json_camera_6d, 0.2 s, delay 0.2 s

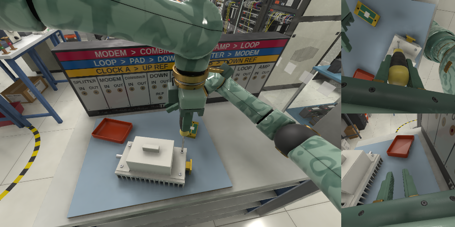R -7 -25 546, -87 47 18, -22 -68 70, 20. L 39 21 369, 0 72 69, 7 69 -72, 29. Base. Head -7 44. Camera 491, 0 -72 -70
{"right": {"position": [-0.007, -0.025, 0.546], "rotation": [-0.451, -0.564, -0.692, -0.219, -0.682, 0.698], "gripper": 0.020}, "left": {"position": [0.039, 0.021, 0.369], "rotation": [0.997, -0.049, 0.054, 0.073, 0.693, -0.717], "gripper": 0.029}, "base": [0.000, 0.000, 0.000], "head": [-0.124, 0.770]}

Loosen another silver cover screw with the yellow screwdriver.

{"right": {"position": [-0.008, -0.025, 0.547], "rotation": [-0.452, -0.564, -0.691, -0.218, -0.682, 0.698], "gripper": 0.020}, "left": {"position": [0.038, 0.024, 0.370], "rotation": [0.565, -0.564, 0.602, 0.825, 0.390, -0.409], "gripper": 0.000}, "base": [0.000, 0.000, 0.000], "head": [-0.124, 0.770]}
